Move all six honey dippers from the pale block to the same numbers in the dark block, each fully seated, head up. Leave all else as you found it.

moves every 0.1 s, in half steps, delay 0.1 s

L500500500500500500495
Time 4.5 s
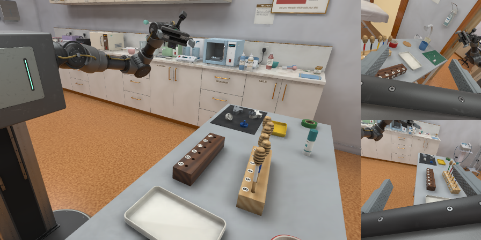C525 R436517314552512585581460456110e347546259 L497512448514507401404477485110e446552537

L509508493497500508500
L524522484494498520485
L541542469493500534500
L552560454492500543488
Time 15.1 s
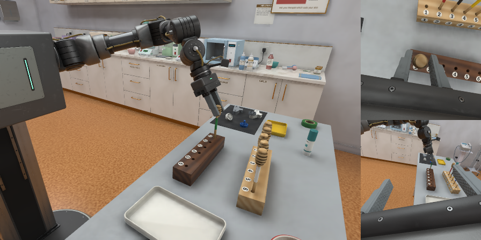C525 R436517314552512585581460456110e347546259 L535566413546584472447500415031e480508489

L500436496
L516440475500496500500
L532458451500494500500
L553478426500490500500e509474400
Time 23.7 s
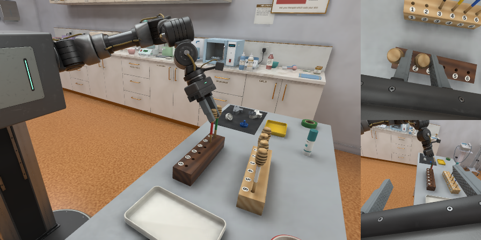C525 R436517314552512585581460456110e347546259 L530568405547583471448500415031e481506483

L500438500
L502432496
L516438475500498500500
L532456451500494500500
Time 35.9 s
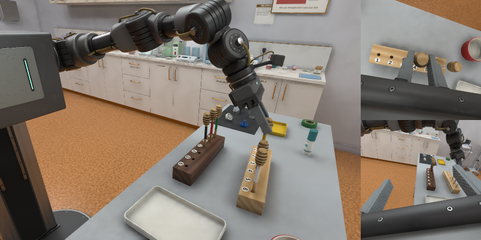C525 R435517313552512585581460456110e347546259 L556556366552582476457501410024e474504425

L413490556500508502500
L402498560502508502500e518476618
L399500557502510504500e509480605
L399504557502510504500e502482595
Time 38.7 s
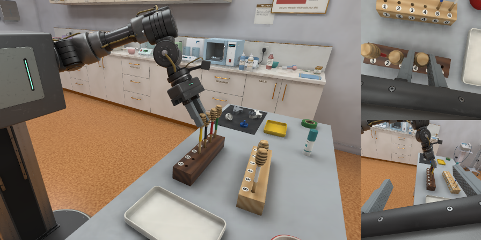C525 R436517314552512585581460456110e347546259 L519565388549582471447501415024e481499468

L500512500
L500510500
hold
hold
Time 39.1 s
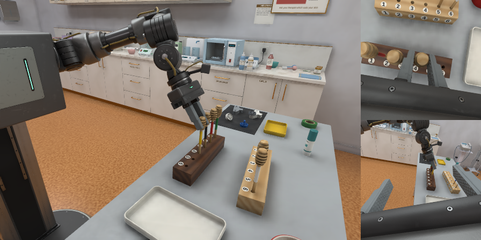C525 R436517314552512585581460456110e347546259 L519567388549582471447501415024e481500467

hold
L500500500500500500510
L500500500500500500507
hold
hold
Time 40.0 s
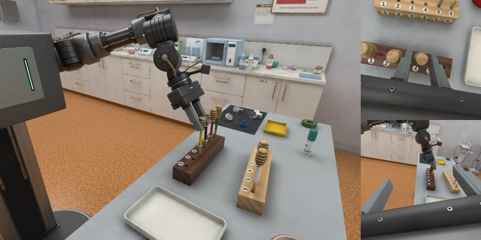C525 R436517314552512585581460456110e347546259 L519568388549582470447501415031e481501468

L500498500
L500482500
L500462500
L498442500
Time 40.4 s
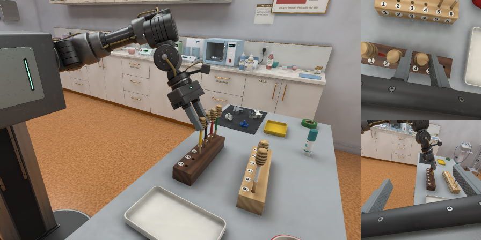C525 R436517314552512585581460456110e347546259 L519567388549582471447502415031e481500468

L500436498
L512442483500498500500
L527458464500494500500e490472455
L543478444500492500500e492484431
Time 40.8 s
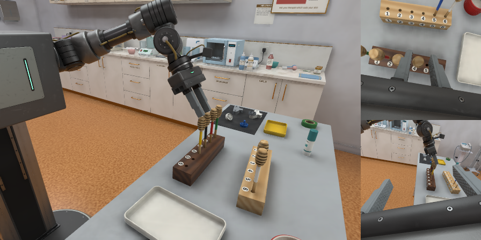C525 R435516314552512585581460456110e347546259 L520555387550582470447501415031e479495467

L553490428498492500500e493496415
L557500425498492500500
L559500425498492498500
L562508433498490498500
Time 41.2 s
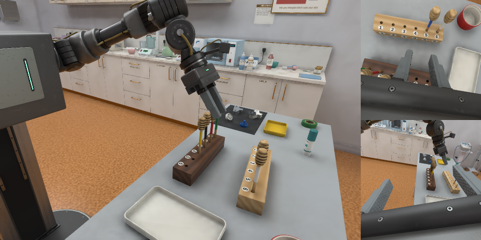C525 R436517314552512585581460456110e347547259 L529552374550582473452500412031e478493451

L564514439498492498500
L556518455498492498500
L543516470
L523510488
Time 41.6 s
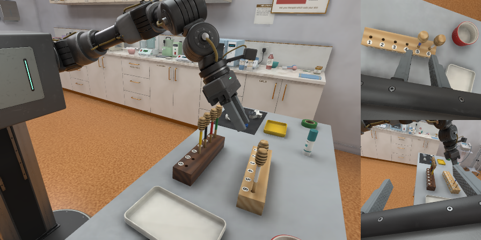C525 R436517314552512585581460456110e347546259 L541554362552581475457500410031e476498433

hold
L502500502
hold
hold
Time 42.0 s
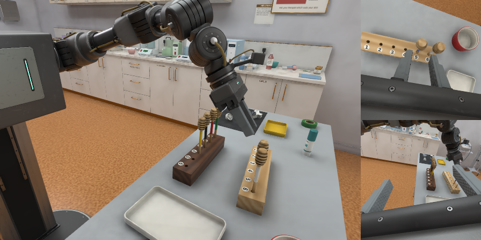C525 R436517314552512585581460456110e347546259 L544556361553581475457500410031e475499430

L504528498
L510552497
L517564493
L525552490
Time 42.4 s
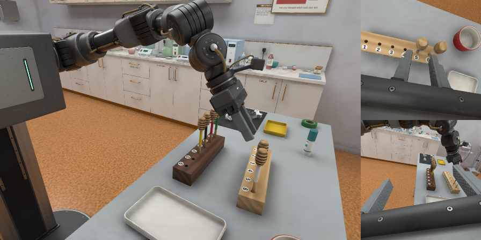C525 R435517314552512585581460456110e347547259 L545560360553581475457500410031e476502429

L531532485
L536512481500498500497
L529502485
L519498490
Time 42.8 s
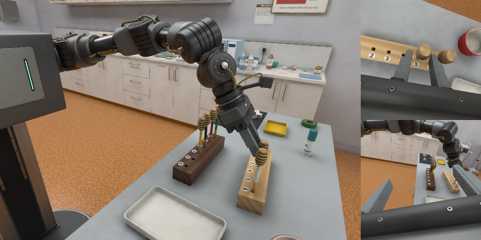C525 R436517314552512585581460456110e347546259 L551568358553581475458500409031e475509422

L508500495
L504498500
hold
L500498500500500498472
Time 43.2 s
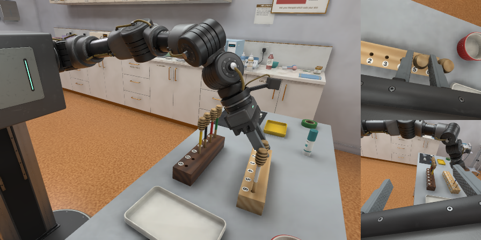C525 R436517314552512585581460456110e347547259 L554568356553581476458500409028e472512416

hold
hold
hold
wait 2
L500482500
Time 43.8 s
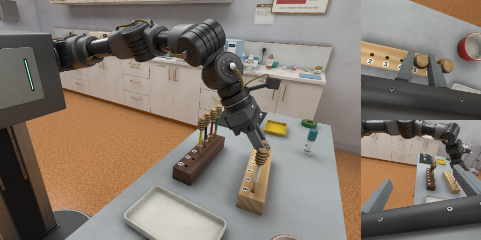C525 R436517314552512585581460456110e347547259 L554568356554581476458501409024e472511416

L500464500
L500442502
L496438504
L481448514500502502500
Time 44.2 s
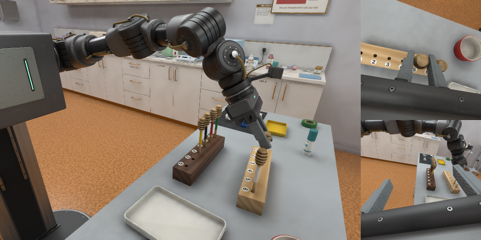C525 R436517314552512585581460456110e347547259 L554560356554581476458500409024e471509415

L460466525500504502500
L440478541500506502500
L419488553500508500500
L402494560500510500500
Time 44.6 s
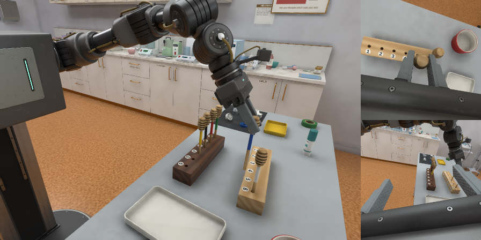C525 R436517314552512585581460456110e347547259 L545554362553581474456500410024e474500427

L396498559500510502500
L396502561500510502500
L398506561500510502500e504478589
L415516553500508502500e496474568
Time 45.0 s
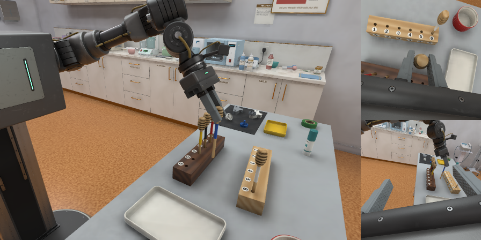C525 R435517314552512585581460456110e347547259 L525553373551580470450500413024e479496451

L441530535502506504500e498488542
L468534517e502504518
hold
L498510500
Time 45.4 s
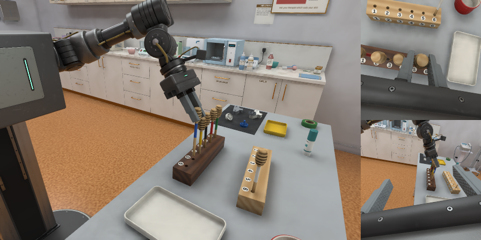C525 R435517314552512585581460456110e347546259 L515558379549581469447500415024e479494460

hold
L498500502
hold
hold
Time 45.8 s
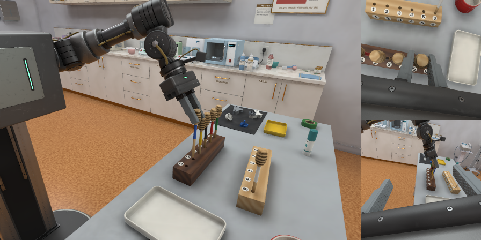C525 R435517314552512585581460456110e347546259 L515558379549581469447500415024e479494460

L500502500
L498504500498500498500
L498508500
L500510500500500498500
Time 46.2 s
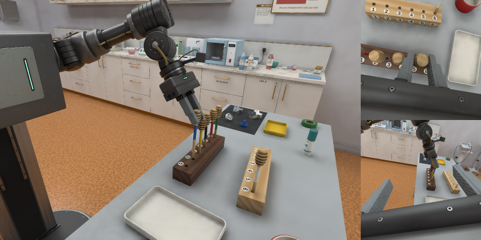C525 R436517314552512585581460456110e347546259 L515559379550581469447500415024e479494460

L500512500
L500512500
L500512500
L500512500
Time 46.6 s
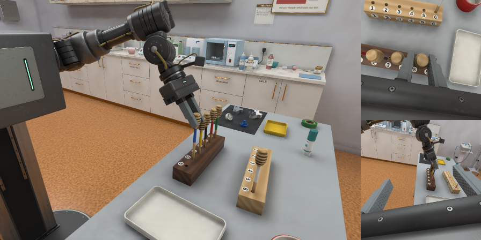C525 R436517314552512585581460456110e347546259 L515561379550581469447500415024e480495460

L500512500
L498512500
L498512500
L500512500
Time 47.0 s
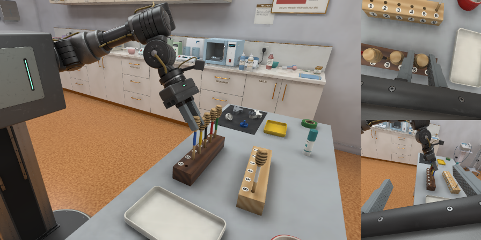C525 R436517314552512585581460456110e347546259 L515564379550581469447500415024e480497460

L500512500
L500512500
L500512500
L500512500
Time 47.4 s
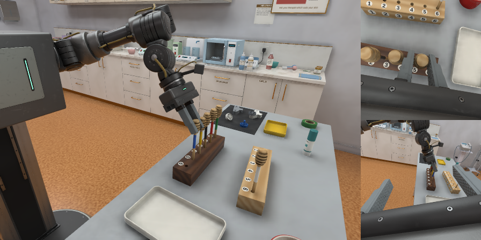C525 R436517314552512585581460456110e347546259 L515566379550581469447500415024e481498460

L500510500
hold
hold
L500500502500500500510
L500500502500500500507
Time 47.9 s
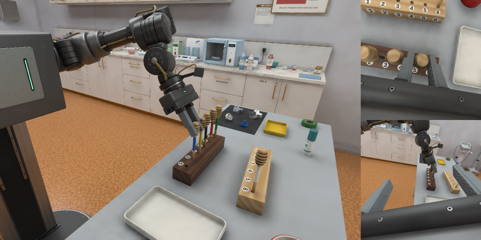C525 R435517314552512585581460456110e347546259 L515568379550581469447500415024e481500460

hold
L500500500
hold
hold
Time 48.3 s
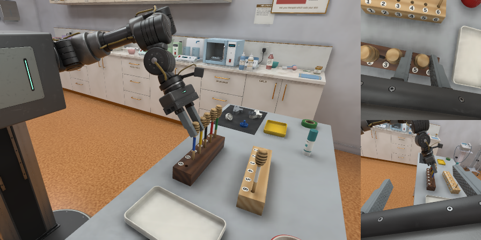C525 R436517314552512585581460456110e347546259 L515568379550581469447500415031e481500460

hold
hold
hold
L500480500
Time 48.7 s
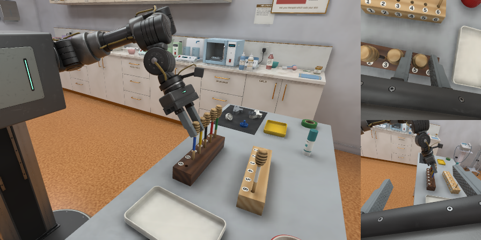C525 R436517314552512585581460456110e347546259 L515568379550581469447500415031e481500460

L500460500
L500440500
L500434498
L513440485500502500500
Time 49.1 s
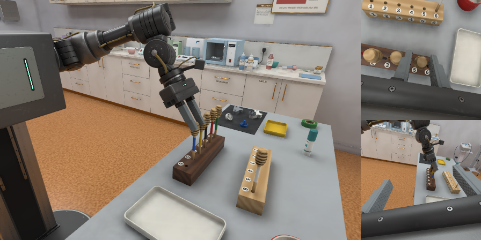C525 R436517314552512585581460456110e347546259 L515561379550581469447500415031e480496460

L531456467500504500500
L549478448500504500500e492492453
L560492435500504500500
L563498429500504500500
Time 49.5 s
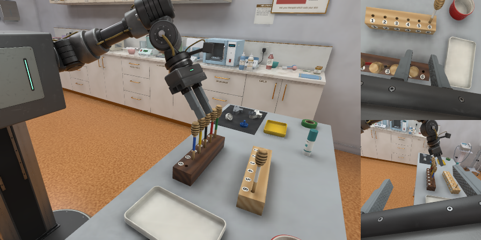C525 R435517314552512585581460456110e347546259 L520552373549581468445500416031e478492455

L562502431500506500500
L564506433498506498500
L566514440498504498500
L554518453498504498500
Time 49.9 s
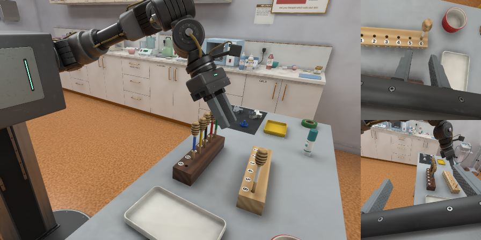C525 R435517314552512585581460456110e347546259 L532552360548581466442500418031e477495440

L539516465
L522510484
L508504495
hold
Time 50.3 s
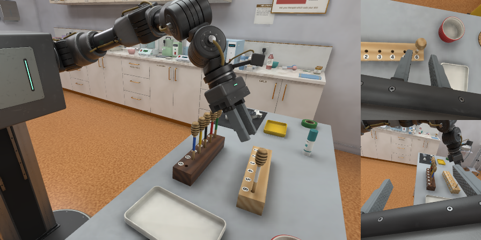C525 R436517314552512585581460456110e347546259 L541556353547581465441500419031e475500429

hold
hold
hold
L502526498502500500500
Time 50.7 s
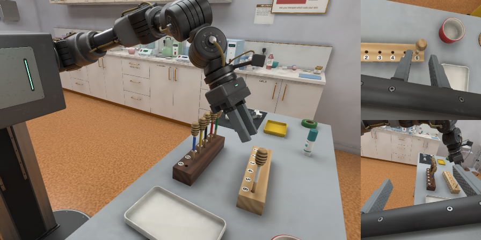C525 R436517314552512585581460456110e347546259 L541556353548581465441500419031e475500429

L507552495
L513564489
L521554486
L530532481
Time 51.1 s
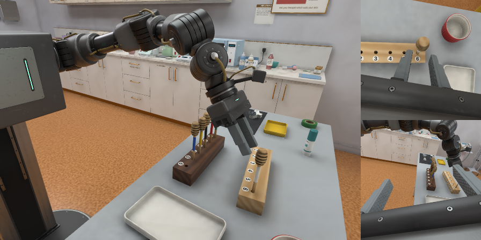C525 R436517314552512585581460456110e347547259 L543565351548581466441500419031e476505427

L532512477500500500497
L526500478
L517500485
L508500495
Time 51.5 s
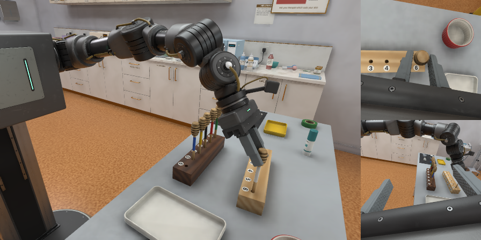C525 R435517314552512585581460456110e347546259 L548568347547581465441500420028e472511417

hold
hold
L500498500500500500472
hold
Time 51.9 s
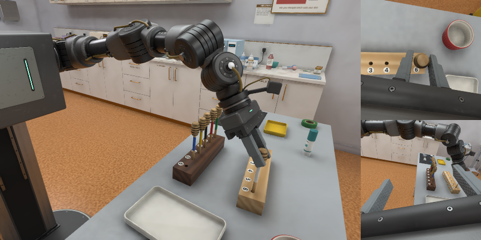C525 R436517314552512585581460456110e347546259 L549568347547581465441500419028e471512414

L500500498
hold
hold
hold
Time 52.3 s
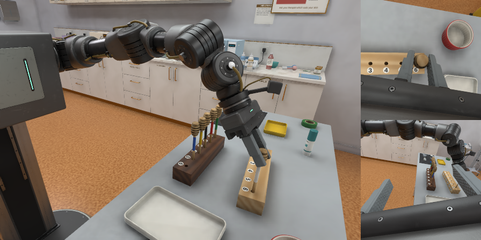C525 R435517314552512585581460456110e347546259 L549567347547581466441500420024e471512413

L500482500
L500464500
L500442500
L496438504
L477450514500498500500
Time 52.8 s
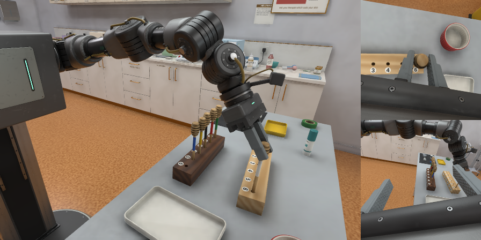C525 R436517314552512585581460456110e347547259 L549562347547581465441500420024e469510411

L458464526500496500500
L438476541500496500500
L419486553500496502500
L405494558498496502500
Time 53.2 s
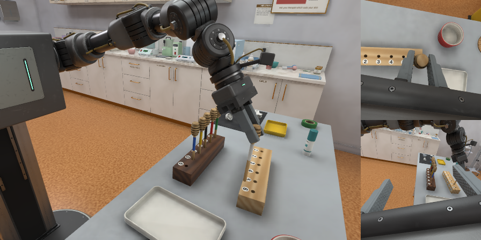C525 R436517314552512585581460456110e347547259 L542554351548581467442501418024e473501424

L396498561500496502500
L394502563500496502500
L396506563500494502500e500464568
L411516556e489452551
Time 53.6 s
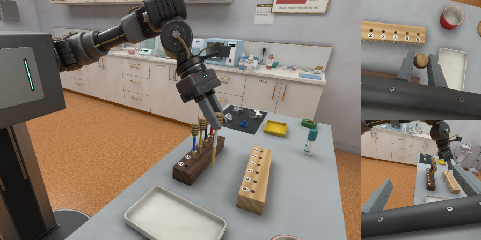C525 R435517314552512585581460456110e347547259 L523553362549580467445500417024e478497444

L436530539502496502500e489464529
L464536521e497490510
hold
L498510502
